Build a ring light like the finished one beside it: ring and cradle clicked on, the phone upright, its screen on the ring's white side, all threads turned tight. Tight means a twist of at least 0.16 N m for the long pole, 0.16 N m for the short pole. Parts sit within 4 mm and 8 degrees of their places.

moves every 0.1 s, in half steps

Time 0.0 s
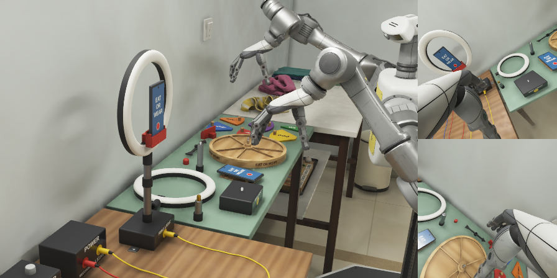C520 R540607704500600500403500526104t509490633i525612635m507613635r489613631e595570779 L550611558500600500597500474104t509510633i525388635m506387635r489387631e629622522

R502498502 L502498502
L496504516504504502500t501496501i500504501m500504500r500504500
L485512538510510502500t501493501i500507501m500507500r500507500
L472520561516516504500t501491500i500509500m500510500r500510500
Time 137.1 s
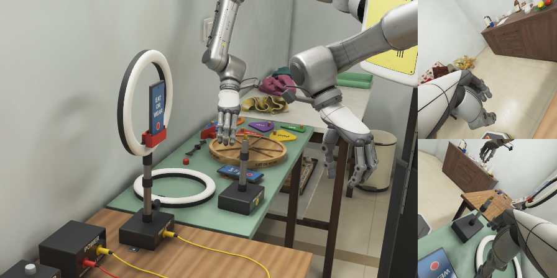C520 R523639643498599489490489401104t509490633i525612635m506613635r489613631e532515710 L573608498500600500425500566034t514474634i525425635m507424635r489424631e600516456

hold
hold
hold
hold
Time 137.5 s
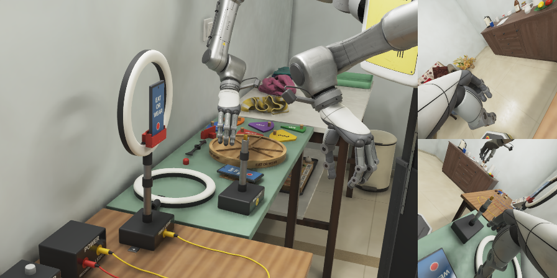C520 R523638642498599489490489401104t509490633i525612635m506613635r489613631e532515710 L574608498500600500425500566034t514474634i525425635m507424635r489424631e600516456

hold
R480508489500506500500t501504501i500499500m500499500r500499500
R457518475500512498500t501507501i500496501m500495500r500495500
R435526458500518498500t502510501i500493501m500492500r500492500
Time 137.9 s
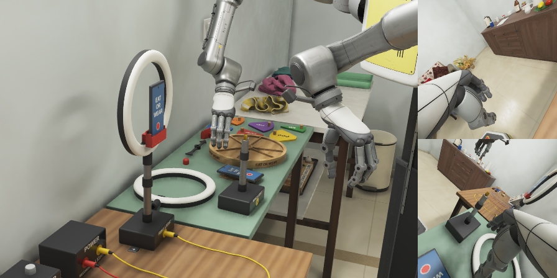C520 R517641639499599489484489402098t510495634i525609636m506609635r489610631e530517707 L574608498500600500425500566034t514474634i525425635m507424635r489424631e600516456

R421530452500522498500t502510500i500491500m500490500r500490500
R415530448500524498500t502510500i500490500m500490500r500490500
R411528448502526498500t502510500i500491499m500490500r500490500
R411526448504528498500t502510500i500491500m500489500r500490500
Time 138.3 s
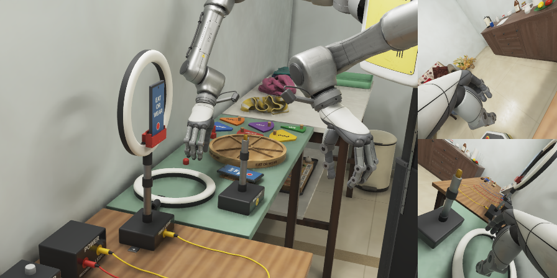C520 R498648629500600490467491406071t512508634i524596635m506596635r489596631e523524696 L573608498500600500425500566034t514474634i525425635m507424635r489424631e600516456

R409522446506530500500t502510500i500490500m500489500r500489500
R411522446506530500500t501503500i500490500m500490500r500490500
R411524446506528500500t500503500i500496500m500495500r500495500
R411528446506528500500t500502500i500496500m500497500r500497500
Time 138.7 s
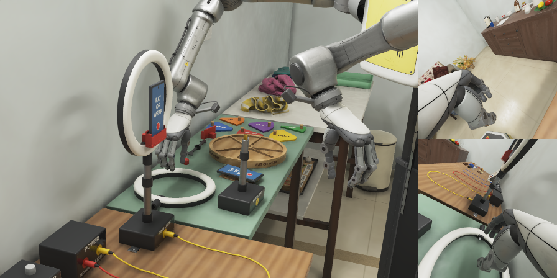C520 R480653618500600494448495415055t513515634i524586636m506585636r489586631e516529680 L573608498500600500425500566034t514474634i525425635m507424635r489424631e600516456

R415532448508528500500t501503500
R423534454508526500500t500504500i500496500m500497500
R433530460506522502500t501517498i500490499m500494499
R449522469504518502500t500502500i500499500m500499500
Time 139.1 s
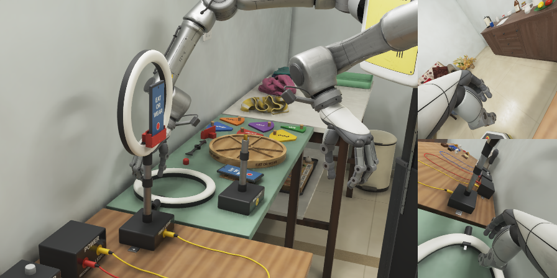C520 R464661609501600499434500425038t515526633i524578635m506581635r489585631e512535658 L573608498500600500425500566034t514474634i525425635m507424635r489424631e600516456

R463516477504514502500t499496500i500503500m500502500
R480508489
hold
R502498502
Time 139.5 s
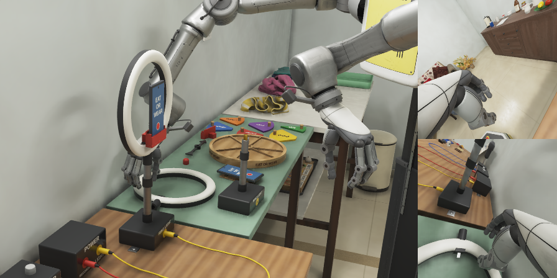C520 R460662606501600500431500428049t513518634i524584635m506584635r489585631e512538649 L574608498500600500425500566034t514474634i525425635m507424635r489424631e600516456

hold
R502498502
hold
R504506502
R504522502
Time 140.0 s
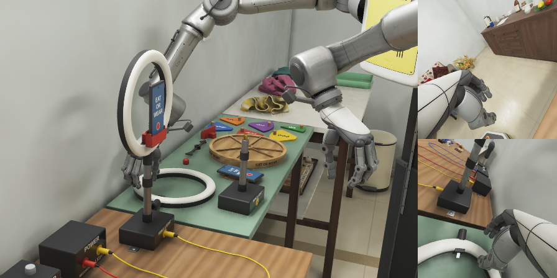C520 R460663606500600500431500428049t513518634i524584635m506584635r489585631e512538649 L574608498500600500425500566034t514474634i525425635m507424635r489424631e600516456

R506538502500500502500t501504500i500496500m500496500r500496500
R506546502t500505500i500497500m500499500r500495500
R504542502t501516498i500491499m500496499
R502534500t500501500i500499500m500498500
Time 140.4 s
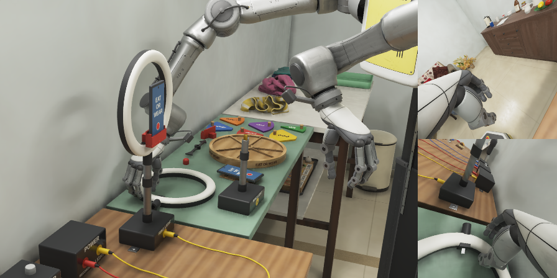C520 R460672607500600500431500427039t514525634i524579635m506581635r489580632e513547647 L574608498500600500425500566034t514474634i525425635m507424635r489424631e600516456

R502520500
R504508502t499493501
hold
Rt500499500
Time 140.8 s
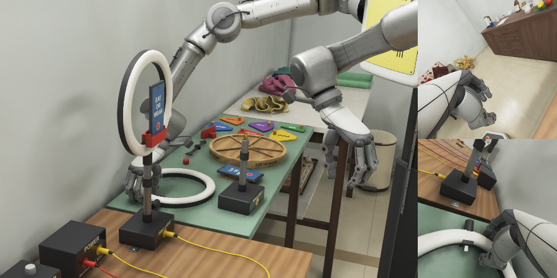C520 R460675606500600500431500427042t514522634i524580635m506580635r489580632e514551646 L574608498500600500425500566034t514474634i525425635m507424635r489424631e600516456

Rt501504500i500496500m500497500r500496500
R502498500t501507500i500493500m500493500r500493500
Rt502510500i500490500m500490500r500490500
Rt502510500m500489500r500494500
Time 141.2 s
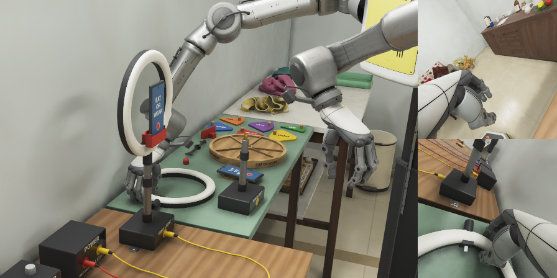C520 R460675606500600500431500427028t515528634i525573636m506573635r489573632e514551646 L574608498500600500425500566034t514474634i525425635m507424635r489424631e600516456

Rt500499500i500495500m500495500r500494500
Rt500504499i500497499m500498499r500494500
Rt502519494i499490497m500495497
Rt504532488i498485494m500492496
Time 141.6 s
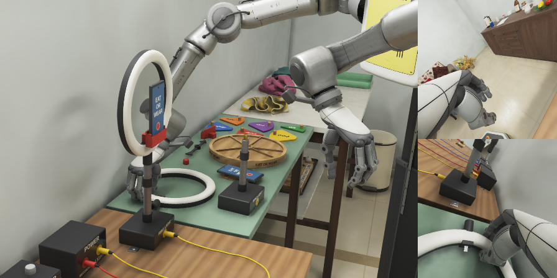C520 R460675606500600500431500427023t515530634i525568635m506569635r489566632e514551646 L574608498500600500425500566034t514474634i525425635m507424635r489424631e600516456

Rt504535486i498483494m500491496r500494498
Rt504534486i498482493m500490496r500493497
Rt504533487
Rt503533486r500494498
Rt503533486
Rt503533486
R504496502t503533487
R504496504t503533487
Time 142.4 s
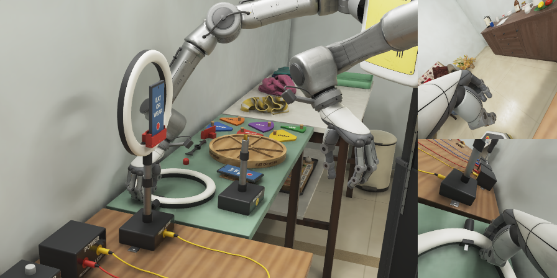C520 R460675606500600500431500427021t515532634i524568635m507569635r489566632e514551646 L574608498500600500425500566034t514474634i525425635m507424635r489424631e600516456

Rt503533486
R504496502t503533486
Rt503533486
Rt503533487
Rt503533487 Li500499500
Rt503533487 Lt501493500i501488501m500495502r500499500
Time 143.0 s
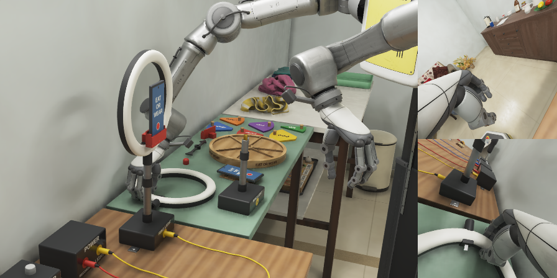C520 R460675607499600500431500428021t515532634i524568635m507569635r489566632e514550646 L574608498500600500425500566034t514474634i525424635m507424635r489424631e600516456

Rt503533487 Lt505470497i502464497m500476504r499486502
Rt503533487 Lt510444485i503439483m499442497r497457499
Rt503533487 Lt514433469i502440473m498427480r495439487
Rt503533487 Lt511450469m498443474r494445478
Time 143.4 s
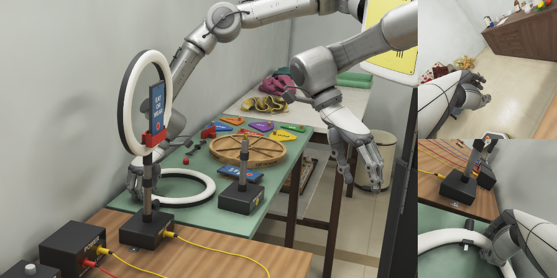C520 R460675607499600500431500428021t515532634i524568635m507569635r489566632e514550646 L574608498500600500425500566041t524421622i528363621m506365633r486381630e600516456

Rt503533487 Lt505477482m499476484
Rt503533487 Lt502494494i500494493m500490490
Rt503533487 Lt501497497i501496495m500494494r499491491
R504492502t503533487 L502500504500498500500
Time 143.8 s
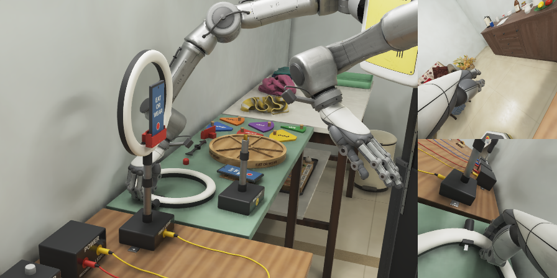C520 R460675607499600500431500428021t515532634i524568635m507569635r489566632e514550646 L574608498500600500425500566040t530397603i529346606m505336612r482348610e600516456

R504470502t503533487 L496506512500490500500m500498498
R504440502t503533487 L487514524500482500500
R508412504502500500500t503534486m499490496 L481520536502472500500
R518396506504496502500t503535486i499483494m499491497 L477524543502464500500
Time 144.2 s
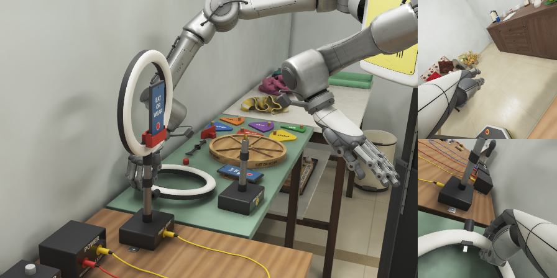C520 R460664607499600500431499427021t515530634i524567634m506568634r489564631e512540651 L571611502501600501418500557039t530395601i529345605m505334610r481344605e595519459

R542398511510488508500t503535486 L475528545502460500500
R566414516518480512500t503535486 L475528545502460500500
R580434516522474515500t503535486 L477526545502462500500
R582450514522472517500t503535486i497484495 L475528545502462500500
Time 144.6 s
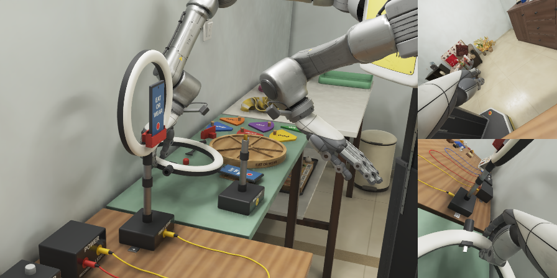C520 R470646609488599510441501420021t515530634i525567635m506568635r489564631e513524669 L565617511501600502405500531039t530395601i529345605m505334610r481344605e588525463

R580464512524472517500t503535486 L475530543504462500500
R576470512524472517500t503535485 L473530543504462500500
R570468510524472517500t503535486i499483494 L473528543502462500500e475528523
R564468510526474517500t503535486e504484510 L475528543502462498500e477524521
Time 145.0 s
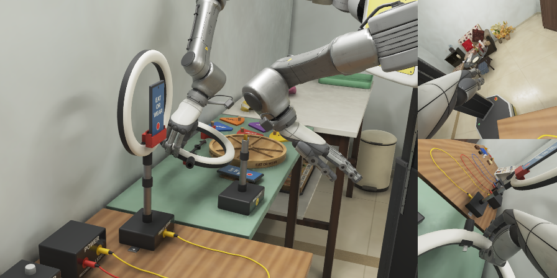C520 R484639612472594520457507410021t515531634i524568635m506568635r489564631e515520677 L559623521501600503400501503039t530395601i529345605m505334610r481344605e583532468

R556470511526476517500t503535486 L477526543502462498500
R552472511526476517500t503535486 L477528545502460500500
R544468507528476517500t503535485 L475528543502460500500
R538468503528476517500t503535485 L475528543504462500500
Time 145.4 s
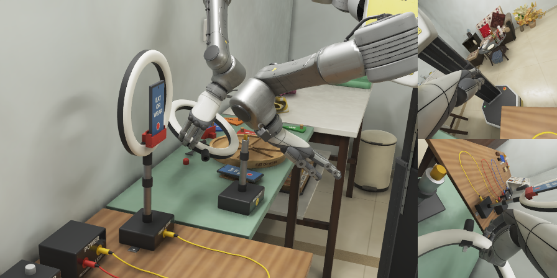C520 R493632615456585530472518406021t515530634i525567635m506568635r489564631e515516678 L554629531501600504403502475039t530395601i529345605m505334610r481344605e580538472

R532468503530476517500t503535486 L475528541504462500500
R528468503530476519500t503535486i497483494 L477528541504462500500
R524468501530478519500t503535486 L477528543502462500500e490526518
R520470499528478517500t503535486 L477528543502462498500
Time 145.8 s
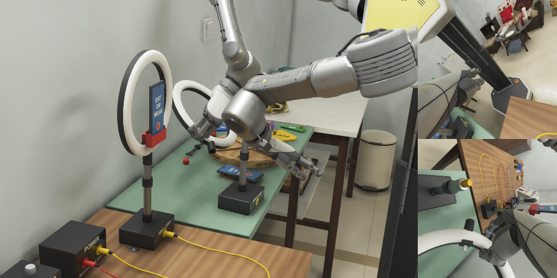C520 R498626615439571536485534407021t515531634i524568635m506568635r489564631e514511670 L548636540501600506414504449039t530395601i529345605m505334610r481344605e578544475

R520470499530480517500t503535486 L475528543502462498500
R522470497532480517500t503535486 L475528543504462500500
R526468491532480517500t503535486 L475528543502462500500
R530468487532482517500t503534486e499476404 L475528543502462500500
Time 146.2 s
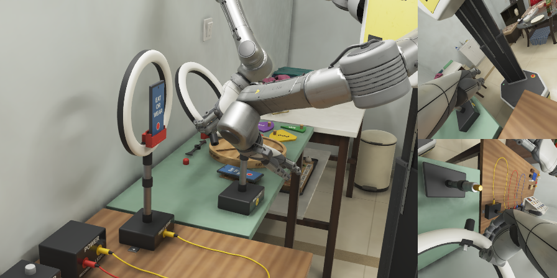C520 R501619615426555538493550414021t515531634i524568635m506568635r489564631e513506658 L542642549501600507432506427039t530395601i529345605m505334610r481344605e577550478

R537468481534484517500t502535486 L477528543502460498500
R539468477534486519500t502534486 L475528543504460500500e496526518
R545468471536486517500t502534486 L475528543504462500500
R549470467536488517500t502534486 L475528545502462498500
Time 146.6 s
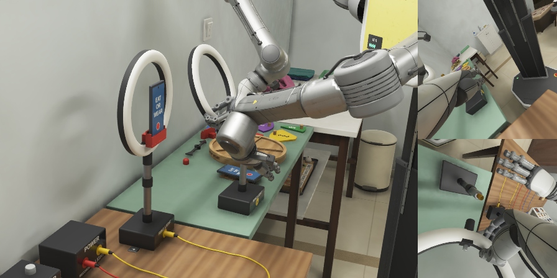C520 R508612611416536540495568427021t515531634i524568635m506568635r489564631e514503636 L536648558501600509455509411039t530395601i529345605m505334610r481344605e576555482

R555470461538490517500t502534486 L477528545502462498500
R559472458538494517500t502534486 L477530543502462500500
R561474456536494517500t502534486 L477536543502462500500e491524526
R563480456536494515500t502534486 L477542543502462498500
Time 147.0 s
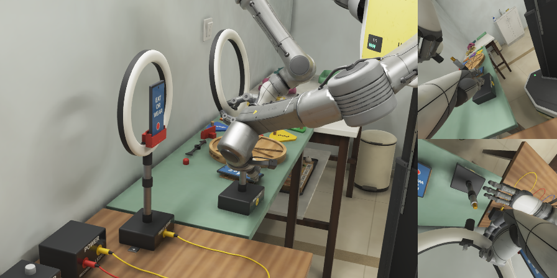C520 R519605602410515541490584446021t515531634i524568635m506568635r489564631e521506611 L531655568501599511482511402039t530395601i529345605m505334610r481344605e575561487

R557490462534494513500t502534486 L479552537502470500500
R547504467528496513500t502534486 L487562528502478500500
R529522481516498508500t502534486 L496560514500488502500
R510534494t502534486 L500548504
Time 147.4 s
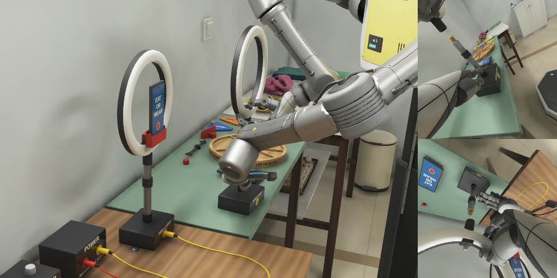C520 R528606595408500540484591462021t515532634i524569635m506569635r489565631e530513593 L527667573501599512499512401039t530395601i529345605m505334610r481344605e575569493

R502526502t501533486i499481493 L502526502
Rt501533486
R502500504t501533486i498481493
Rt501533486r500494498 L504498502500500500500
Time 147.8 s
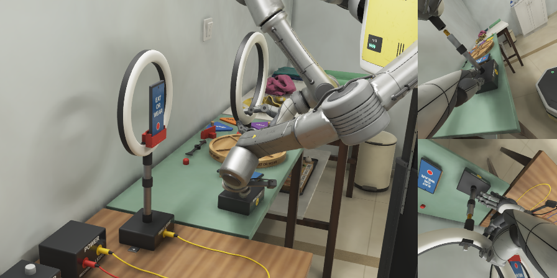C520 R528609595408500540484591462021t515532634i525568635m506569635r489565631e530517592 L527671573500599511499511401039t530395601i529345605m505334610r481344605e576572495

Rt501533486 Le496500506
Rt501533487
Rt501533487
Rt501533487 L502498502
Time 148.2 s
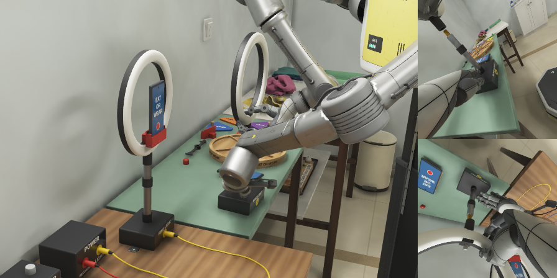C520 R528609595408500540484591462021t515532634i524569635m506569635r489565631e530517592 L527671573500599512499512401039t530395601i529345605m505334610r481344605e575571495

Rt501533487
R502498502t501533486
Rt501533486 L502496504
Rt501533487
Rt501533487
Rt501533487
Rt501533487
